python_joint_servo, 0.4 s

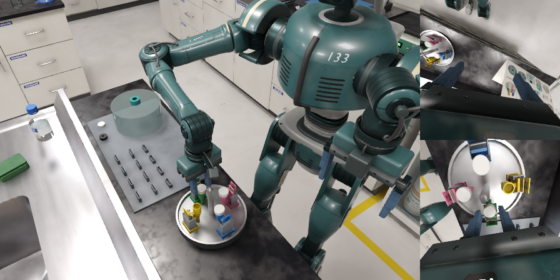R joints 79 33 -92 108 -101 85 -10, 413 -95 105, 1 0 -100, 100 -8 1, 37. L joints -22 126 40 125 125 -82 52, 334 249 325, 0 0 -100, 0 100 0, 110. Torso joints 466. Base. Camera 771 355 797, -49 -55 -67, -73 68 -3
right.servo_j([1.383, 0.572, -1.600, 1.876, -1.766, 1.489, -0.173])
right.gripper.move(0.037)
left.servo_j([-0.377, 2.196, 0.706, 2.179, 2.178, -1.429, 0.901])
left.gripper.move(0.110)
torso.move(0.466)
base.move(0.000, 0.000, 0.000)

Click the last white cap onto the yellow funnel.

right.servo_j([1.434, 0.740, -1.560, 1.936, -1.693, 1.530, -0.371])
right.gripper.move(0.041)
left.servo_j([-0.378, 2.198, 0.706, 2.178, 2.178, -1.429, 0.901])
